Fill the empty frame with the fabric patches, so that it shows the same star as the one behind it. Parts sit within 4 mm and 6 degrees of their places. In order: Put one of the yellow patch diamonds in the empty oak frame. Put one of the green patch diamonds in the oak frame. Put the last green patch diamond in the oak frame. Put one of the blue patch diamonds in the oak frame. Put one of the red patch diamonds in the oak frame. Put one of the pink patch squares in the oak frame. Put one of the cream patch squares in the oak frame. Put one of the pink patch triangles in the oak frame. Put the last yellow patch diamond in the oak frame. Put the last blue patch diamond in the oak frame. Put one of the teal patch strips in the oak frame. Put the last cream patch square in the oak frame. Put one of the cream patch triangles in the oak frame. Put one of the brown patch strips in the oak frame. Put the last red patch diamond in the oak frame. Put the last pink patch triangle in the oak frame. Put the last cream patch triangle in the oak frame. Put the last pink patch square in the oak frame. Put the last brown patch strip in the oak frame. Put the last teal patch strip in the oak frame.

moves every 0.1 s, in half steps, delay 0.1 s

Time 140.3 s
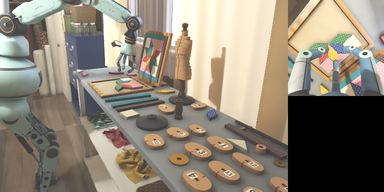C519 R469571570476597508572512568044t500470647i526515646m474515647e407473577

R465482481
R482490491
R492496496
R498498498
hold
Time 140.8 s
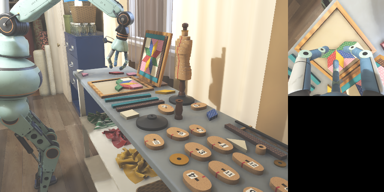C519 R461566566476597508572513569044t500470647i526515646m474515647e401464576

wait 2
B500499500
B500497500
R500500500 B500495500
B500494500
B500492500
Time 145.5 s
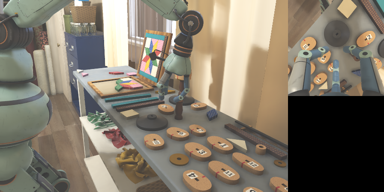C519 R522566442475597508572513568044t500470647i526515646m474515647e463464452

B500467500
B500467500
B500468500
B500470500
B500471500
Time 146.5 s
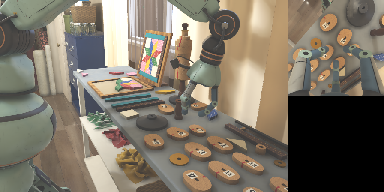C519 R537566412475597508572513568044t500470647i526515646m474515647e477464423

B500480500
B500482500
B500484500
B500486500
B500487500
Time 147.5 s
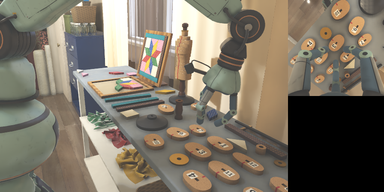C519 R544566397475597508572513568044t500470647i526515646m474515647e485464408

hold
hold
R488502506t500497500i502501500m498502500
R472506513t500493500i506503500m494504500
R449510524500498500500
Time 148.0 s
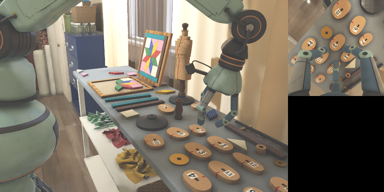C519 R543566397475597508572513568044t500470647i526515646m474515647e485463407

R427514539500494498500
R416516555498490496500
R415516571498486496500
R425514591500482496500
R442510602500478496500
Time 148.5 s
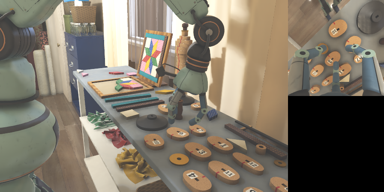C519 R524570410478597505567512573057t500463647i531518646m468518647e475450415

R460504610498478496500
R474500615500478494500
R480500619500478494500
R482500617500478494500
R484500619502478494500
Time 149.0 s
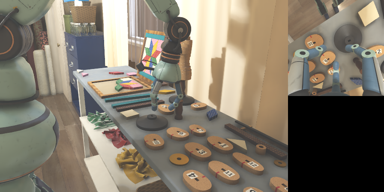C519 R514572440483598499550510586057t500463647i532518646m468518647e468445431

R484500617502480494500
R484500617502480494500
R482500619502478494500
R484500619504478494500
R482500619504478494500
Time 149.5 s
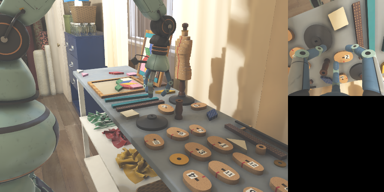C519 R509572473489599496532507594057t500463647i532518646m468518647e464446447

R482500617504478494500
R484500619504478494500
R490502618504478494500
R498508618504478494500
R516518611504478496500
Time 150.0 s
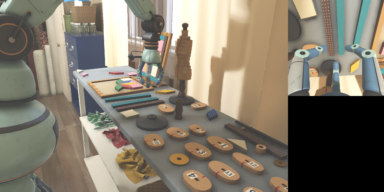C519 R506572506496600497512504599057t500463647i532518646m468518647e460453463

R536528605504480496500
R555538588504484496500
R567542568504488496500
R564538550504492496500
R555530534
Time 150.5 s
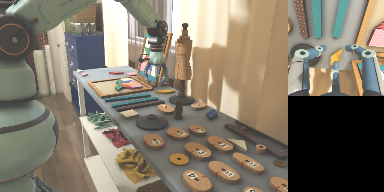C519 R516580533500600498495502600057t500463647i532518646m468518647e466475477

R539522521
R524514511
hold
R504502500
hold
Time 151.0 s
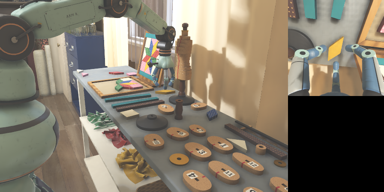C519 R525585538501600499494501600057t500463647i532518646m468518647e470490480

hold
R504506502
R506514504
R506526504
R504532502t500501500m501500500
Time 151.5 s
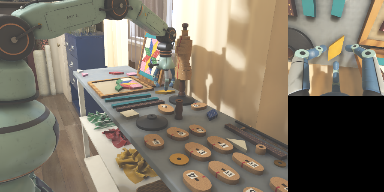C519 R527587539501600499494501600057t500463647i532518646m468518647e470492481

R502526502t500503499i497499499m503498499
R500518500t500504500i497498500m503498500
Rt500502500m503498500
Rt500501501
Rt500502500i498499500m503498500
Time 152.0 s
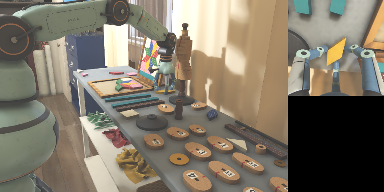C519 R527592539501600499494501600051t500466647i529516646m471517647e471496481

Rt500504500i496498500m503498500
Rt500503499i497499499m503498499
Rt500503500i498499500m502499500
Rt500502499m503498499
hold
R500498500
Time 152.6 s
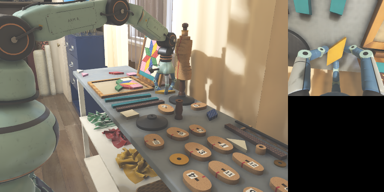C519 R527592539501600499494501600046t500469646i527516646m474515646e471496481

R500486500i498498499
R500472500
R500466500
R500472500
R500484500
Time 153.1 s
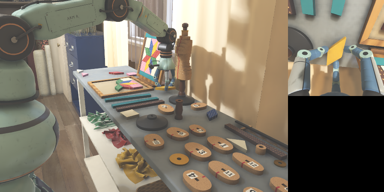C519 R527586539501600500494500600045t500469646i526515646m474515646e470493481

hold
hold
hold
R488498494
R472494487
R447488480
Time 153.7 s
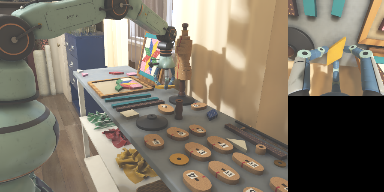C519 R526585539501600500494501600045t500469646i526515646m474515646e470490480

R421486475
R399484482
R386488494498500502500
R382492508
R381496522
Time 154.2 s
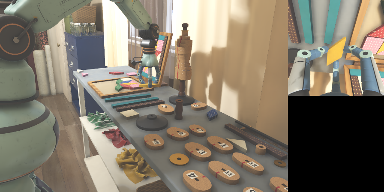C519 R503582534501600500493500600045t500469646i526515646m474515646e460469478

R385498532
R385500538
R390504546498498500500
R396506556
R408510567
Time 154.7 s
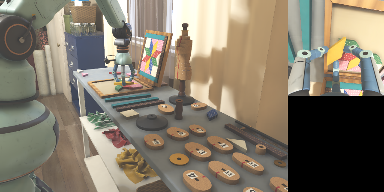C519 R471581544501600499493501600045t500469646i526515646m474515646e444462484

R423514573
R442514568
R460512555
R475508539
R487506524
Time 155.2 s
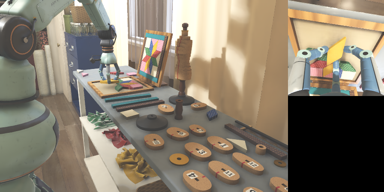C519 R452585562501600498493502600045t500469646i526515646m474515646e434471494

hold
R500500502
hold
hold
R502504504
R504508506502500500500
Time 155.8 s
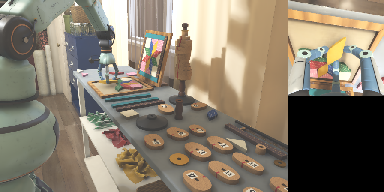C519 R450585565501600499493501600045t500469646i526515646m474515646e433473496

R504508506m501498500
R504508506502500500500
R502516504
R500522500
R500518500
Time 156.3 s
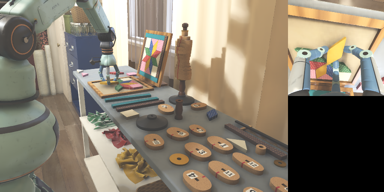C519 R451588566501600500493500600045t500469646i526515646m474515647e434476497

R500510500t500501500i499499500
Ri499500500m501500500
Rt500499500i501501500m499501500
Rt500497500i503502500m497502500
Rt500495500i504502500m496502500
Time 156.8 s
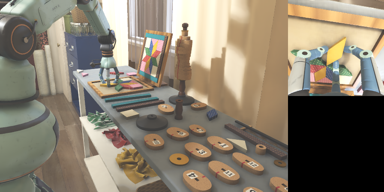C519 R451591566501600500493500600047t500468646i527516646m473515647e434477498

Rt500496500m495502500
Ri503501500m497502500
Ri502501500
hold
hold
R498488496
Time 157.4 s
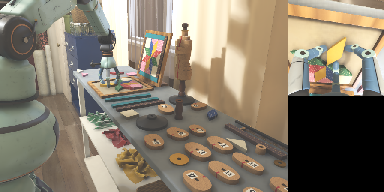C519 R451591566501600500493500600057t500464646i531518646m469518647e434477498

R496474490
R489454474
R480436459
R476422443
R479418429
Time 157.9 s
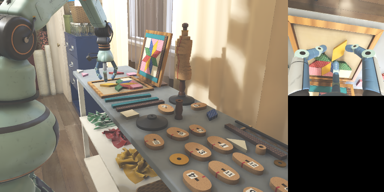C519 R448579559501600501492499600057t500464646i532518646m469518647e433466492

R503428418
R533444411
R561468412
R577486417
R587494421
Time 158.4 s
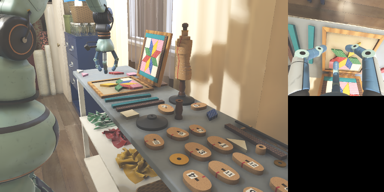C519 R455564536501600501492499600057t500464646i532518646m469518647e434445474

R591498423498498500500
R589500427
R591500425
R591500425
R589500425
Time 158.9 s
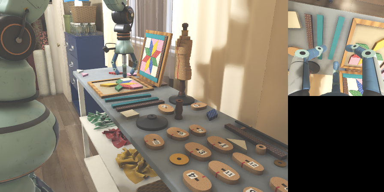C519 R480563515500600500492500600057t500464646i532518646m469518647e444441463

R591500423
R591500423
R589500425
R591502425498498500500
R589502427
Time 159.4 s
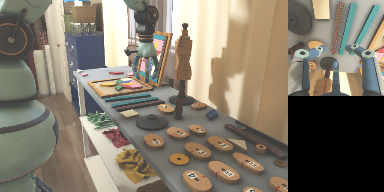C519 R505564493500600500491500600057t500464646i532518646m469518647e454442453

R591500425
R589502427500500498500
R591506429
R596514438
R602526448
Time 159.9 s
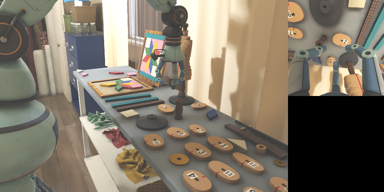C519 R530564473500600500491500600057t500464646i532518646m469518647e466448445

R603540464
R601550478500498498500
R594556493
R584556501
R570550505
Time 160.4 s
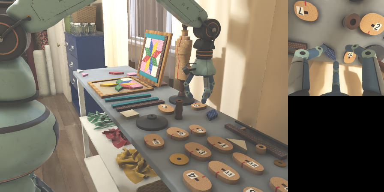C519 R557577466500600500490500599057t500464646i532518646m469518647e484468443

R554538506
R536526503
R522516501
R510508502
hold
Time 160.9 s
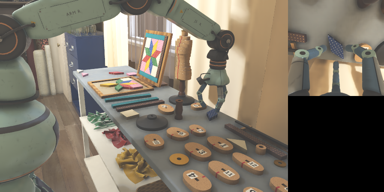C519 R569585466500600499490501599057t500464646i532518646m469518647e492487443

hold
hold
R500506500
R500514500
R500526500
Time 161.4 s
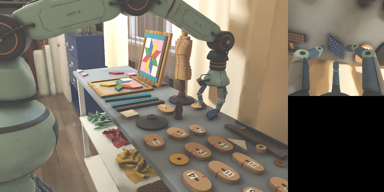C519 R569586466501600500490501599057t500464646i532518646m469518647e492488444

R500532500t500503500i497499500m503498500
R500526500t500502500m503498499
R500514500t500503500m503499500
Ri498498500m503498499
R500502500t500499500i501500500m500500501
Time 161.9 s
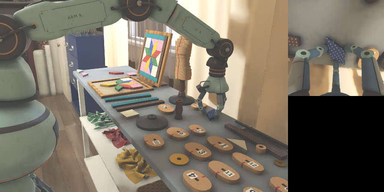C519 R569592466501600500490501599051t500466646i529517646m471517646e493492444

Rt500502500i498498500m503498500
Rt500504500i497498500
Rt500502500i497499500
Rt500503500i498499500
Rt500501499i498499499m503498499
hold
R500498500t500502499i497498499m504498499
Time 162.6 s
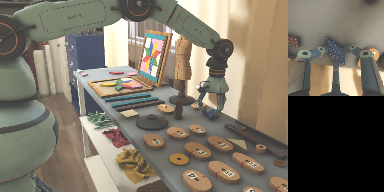C519 R569592466501600500490501599046t500469646i527516646m474515647e493492444

R500484500t500502500
R498470500
R498468500i497499500
R500474500m502499500
R500486500
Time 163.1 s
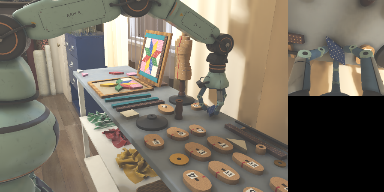C519 R568587466501600500490501599045t500469646i527515646m475514646e492488444

hold
Rm503499499
hold
R500498498
R496488492
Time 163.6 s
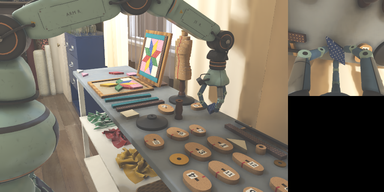C519 R568585466501600500490501599045t500469646i527515647m474515647e492487444

R489476484
R475454471
R459434463
R435424472500504502500
R416428491498506502500i497498499
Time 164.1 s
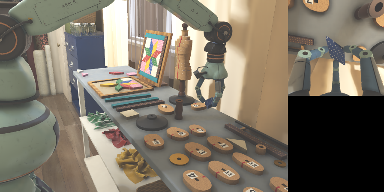C519 R563575461501600500490500599045t500470646i527515647m474515647e487473440

R403448524498506502500
R398474552500508502500
R398490568500508502500
R403496574500506502500
R401500578500506502500
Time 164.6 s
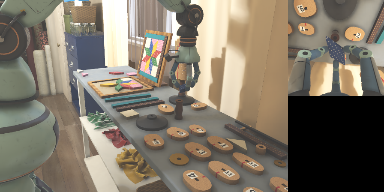C519 R537564468501600500496500600045t500469646i527515647m475515647e471451443

R401500578500508502500
R403500576500508500500
R403500576500508500500
R403500576500508502500
R403500576500506502500
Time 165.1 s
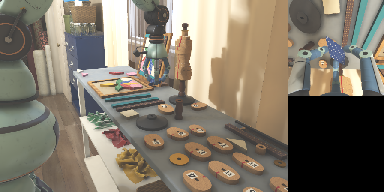C519 R510564490502600499503500600045t500469646i527515647m475515647e457443451

R403500576500506502500
R405500574502508502500
R403502578502508502500
R407504579500506500500
R413514583500506500500
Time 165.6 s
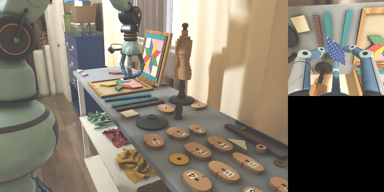C519 R484564511501600500510500599045t500469646i527515647m475515647e446441460

R423526587502508502500
R433540592502508502500
R443552594502506500500
R455560592502504500500
R467560585502504502500
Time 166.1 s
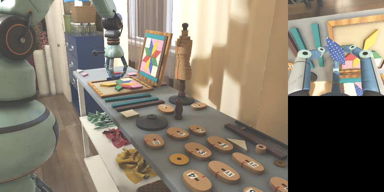C519 R463572536501600500517500599045t500469646i527515647m475515647e439450477

R477554573
R484542557
R489526536
R493516520
R496508510
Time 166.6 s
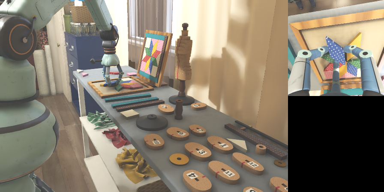C519 R456585553501600500519500598045t500469646i527515647m475515647e437466490

hold
hold
hold
hold
R502502500500502500500
R502504500
